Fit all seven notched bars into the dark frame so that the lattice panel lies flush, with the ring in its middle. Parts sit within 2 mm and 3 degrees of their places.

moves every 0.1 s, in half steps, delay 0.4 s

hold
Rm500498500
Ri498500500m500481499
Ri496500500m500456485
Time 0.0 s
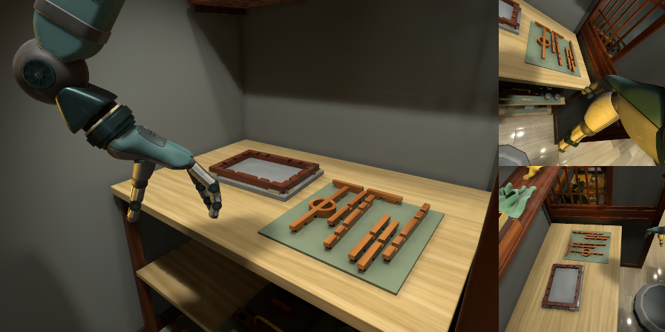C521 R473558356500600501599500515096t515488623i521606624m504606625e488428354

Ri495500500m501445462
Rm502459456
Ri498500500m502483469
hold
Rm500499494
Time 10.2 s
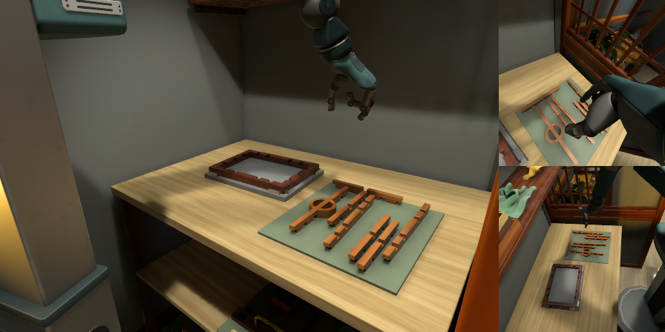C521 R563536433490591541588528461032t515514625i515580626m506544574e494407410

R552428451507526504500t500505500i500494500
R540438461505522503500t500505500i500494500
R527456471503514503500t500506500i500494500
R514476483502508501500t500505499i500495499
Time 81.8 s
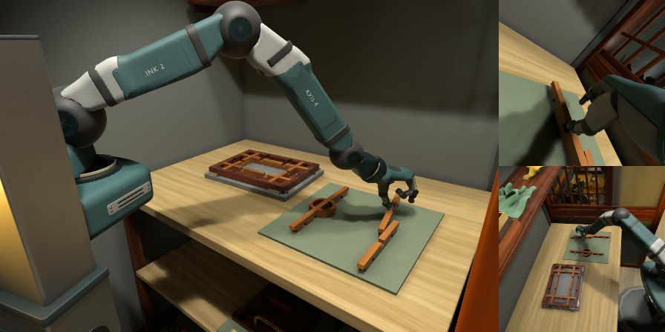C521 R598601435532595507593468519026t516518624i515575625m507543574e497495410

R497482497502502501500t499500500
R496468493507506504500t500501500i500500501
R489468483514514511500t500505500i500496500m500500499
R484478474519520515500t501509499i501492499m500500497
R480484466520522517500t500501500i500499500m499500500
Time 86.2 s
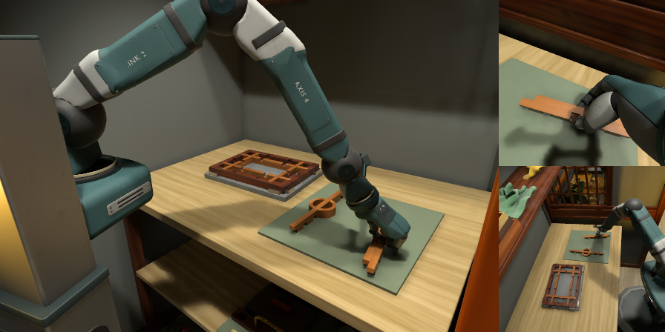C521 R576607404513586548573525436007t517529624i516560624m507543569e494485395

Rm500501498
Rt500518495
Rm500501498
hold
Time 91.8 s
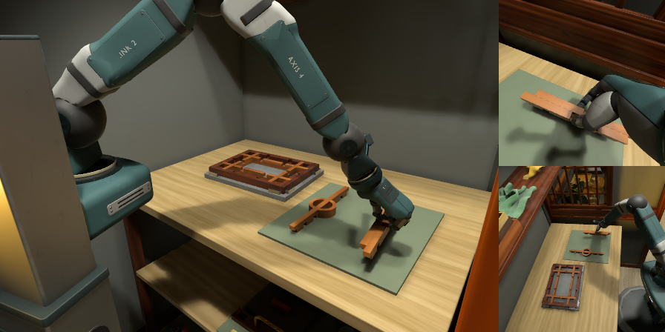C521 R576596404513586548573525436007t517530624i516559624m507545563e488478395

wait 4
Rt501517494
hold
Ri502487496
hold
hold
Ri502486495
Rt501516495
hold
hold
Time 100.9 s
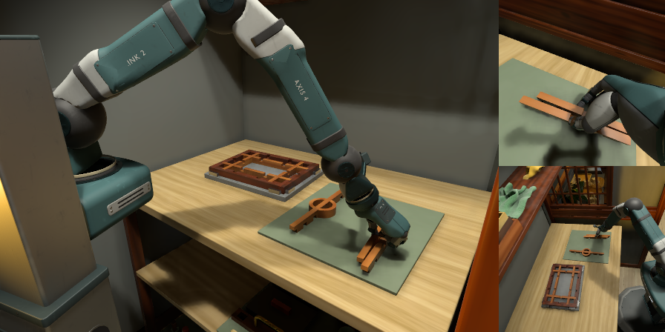C521 R576606404513586548573525436013t517526624i516564625m507545563e493484395

hold
Rt501500500
R501500502t501501500
R496498507498494499500
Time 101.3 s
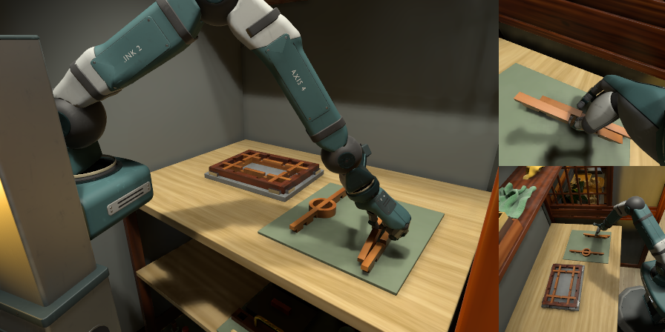C521 R576602404513586548573525436014t517525624i516564625m507545563e491481395

R491498517494488495500
R485498527489480493500
R482498537488474493500
R484502536485472500500
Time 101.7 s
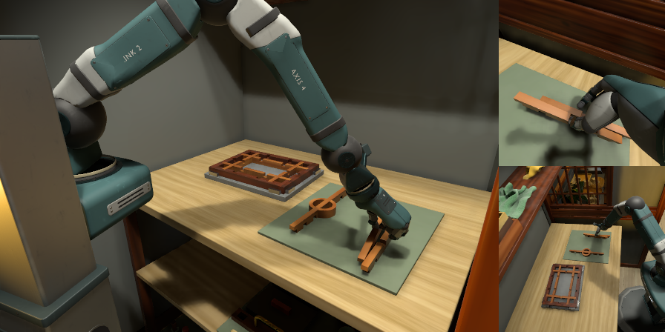C521 R576602404513587548573525436013t518526624i516564625m507545563e491481395

R489506533486474508500
R492512529486474515500t499500500i500501500m500499503
R495514526486474517500t498501500i499501500m500499507
R497514526487474519500i499502500m500498507
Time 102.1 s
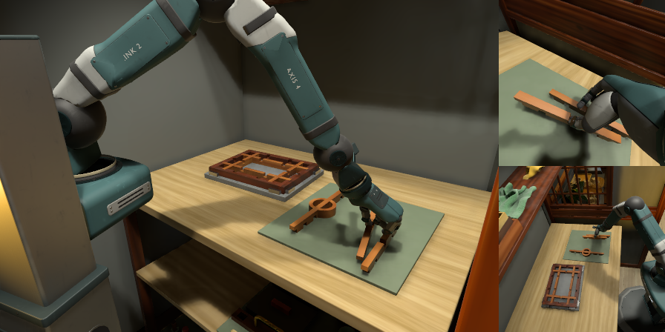C521 R572601410510590543583517447013t518526624i516564625m507545563e490479398

R499514525489474518500m499499507
R498514521489476518500t499500500m499500505
R499510519489476518500t499500500m500500502
R500506515490478516500m500501502
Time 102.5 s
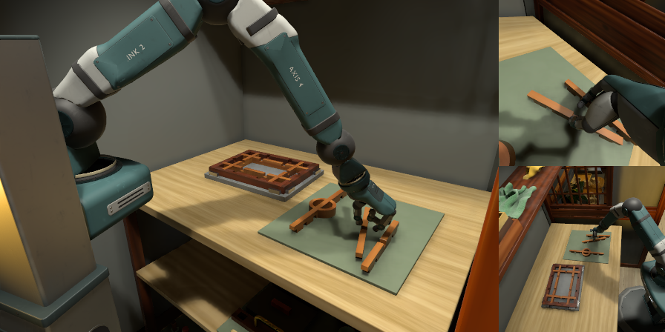C521 R570604415492594534590521462012t517527624i516565625m507544567e491482401

R503504510493484512500
R501500504496492507500
R500494500i500500501
R500484500
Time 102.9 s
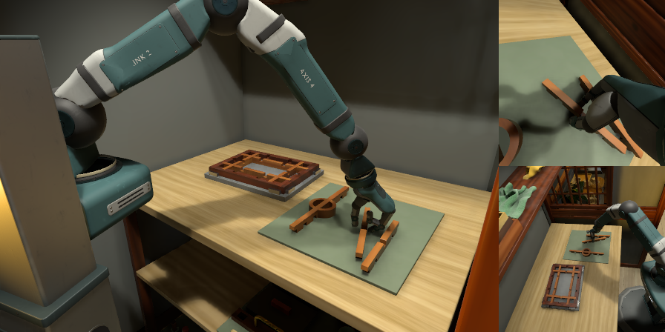C521 R569607419475594523592531477012t515527624i515566625m506543573e494486403

R499476498
R499474498
R499478498
R499484498
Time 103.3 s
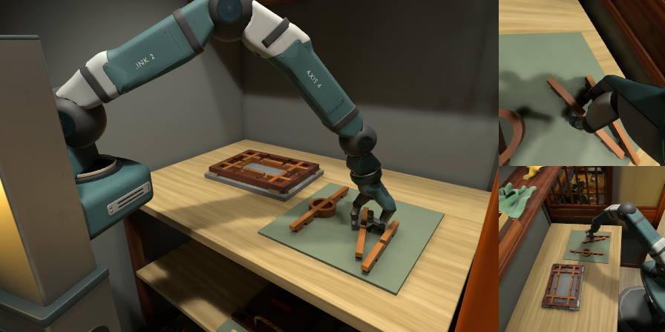C521 R569606420469593519592534481013t515527624i515567625m506544574e494487404

hold
hold
hold
R496486495502502493500
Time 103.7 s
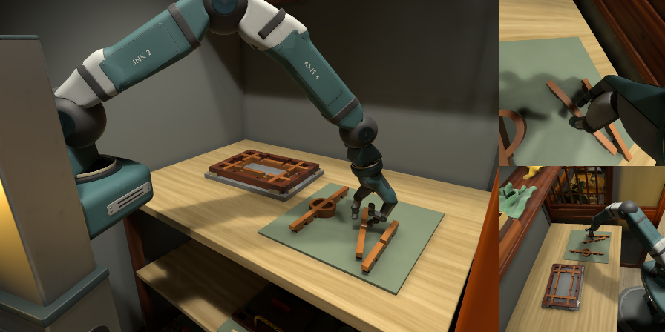C521 R569602419469593519592534481013t515527624i516566626m506544574e492484403

R495470489502506487500t500501500
R490464480504508480500
R486470473505510475500i500498499
R484482469505512474500i500499500
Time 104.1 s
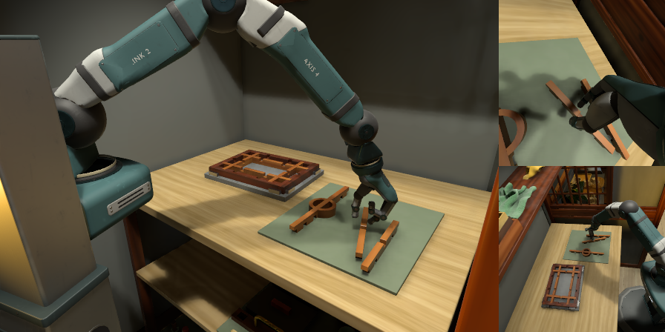C521 R569601419470593519592534481013t515527624i516566626m506544574e492484403

R484494469505512475500
R489508478504510480500
R495516489502506487500
R498514494502502493500
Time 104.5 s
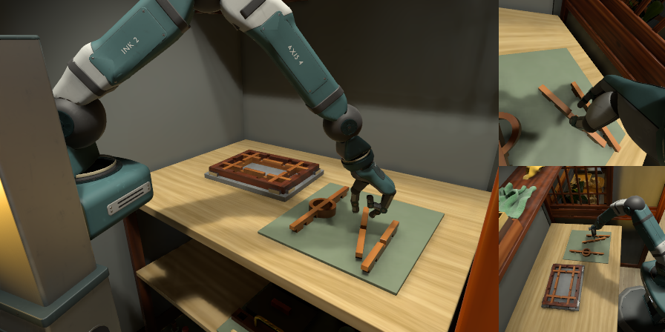C521 R567594414489596524595517475011t515528624i516565625m506544574e485474400

R499508496501502496500
hold
R499502498
hold
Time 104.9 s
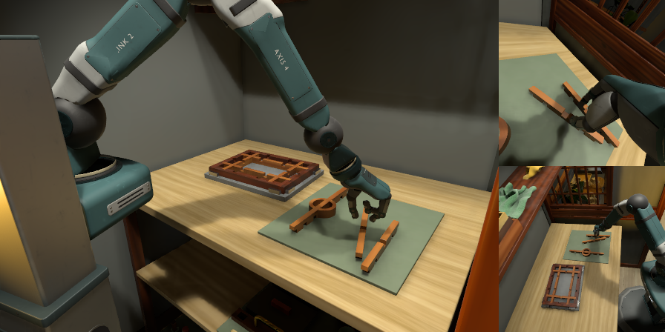C521 R566596411500596527595508471012t515528624i516566626m506544574e484473399

hold
hold
R499520502
R501540502
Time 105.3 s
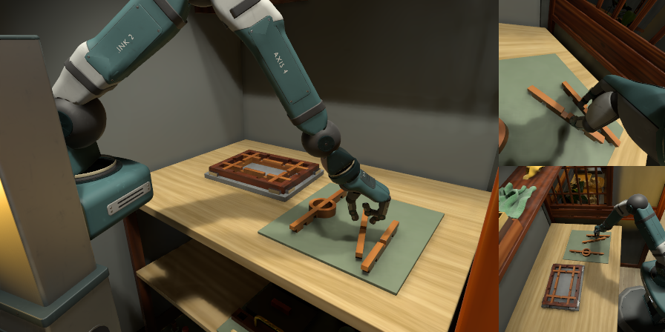C521 R566596411502596527595507470012t515528624i516566626m506544574e485473398

R502544501
R500538500
R498528501
R500518500
R500510500
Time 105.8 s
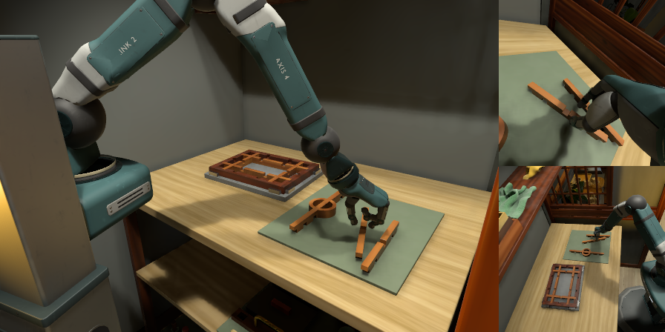C521 R566601411502596527595507470012t515528624i516566626m506544574e487476399

hold
hold
Ri500498499
Rt500504499i500494498
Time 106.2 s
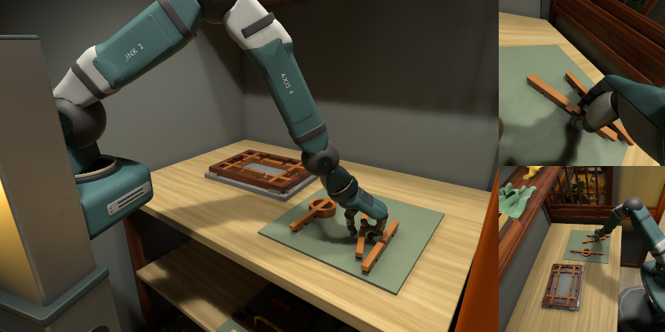C521 R566607411502596527595507470012t515528624i516566626m506544574e490480399

Rt500504500i500495500
Rt500504500
Ri500498501
Rt499503500i500495500
Rt500504500i501494500
